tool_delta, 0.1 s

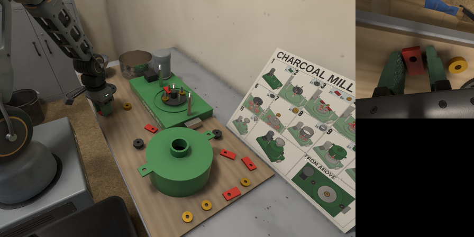R -279 495 592, 0 100 0, -80 0 60, 32. Base. Camera 521, 0 67 74, 100 -1 0

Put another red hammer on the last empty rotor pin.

R501500501500500500500 B500500500
